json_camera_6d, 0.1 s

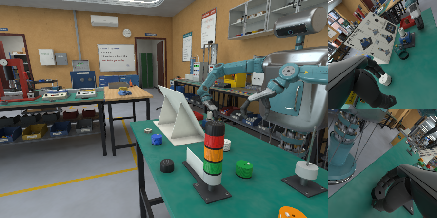R 340 77 1232, 2 97 25, 39 22 -89, 33, tips 15 23 124, 24 71 125, 7 71 125. L 413 34 791, 2 97 25, 89 10 -45, 60, tips 15 -9 124, 21 -84 125, 4 -84 125. Base. Camera 398, -2 -97 -25
{"right": {"position": [0.340, 0.077, 1.232], "rotation": [0.921, -0.110, 0.373, 0.389, 0.222, -0.894], "gripper": 0.033, "thumb": [0.015, 0.023, 0.124], "index": [0.024, 0.071, 0.125], "middle": [0.007, 0.071, 0.125]}, "left": {"position": [0.413, 0.034, 0.791], "rotation": [0.457, -0.228, 0.860, 0.889, 0.100, -0.446], "gripper": 0.060, "thumb": [0.015, -0.009, 0.124], "index": [0.021, -0.084, 0.125], "middle": [0.004, -0.084, 0.125]}, "base": [0.000, 0.000, 0.000]}

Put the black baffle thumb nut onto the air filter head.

{"right": {"position": [0.338, 0.062, 1.229], "rotation": [0.884, -0.129, 0.450, 0.468, 0.212, -0.858], "gripper": 0.015, "thumb": [0.016, 0.037, 0.121], "index": [0.023, 0.065, 0.124], "middle": [0.006, 0.065, 0.123]}, "left": {"position": [0.413, 0.034, 0.792], "rotation": [0.457, -0.228, 0.860, 0.889, 0.099, -0.446], "gripper": 0.060, "thumb": [0.015, -0.009, 0.124], "index": [0.021, -0.083, 0.125], "middle": [0.004, -0.084, 0.125]}, "base": [0.000, 0.000, 0.000]}
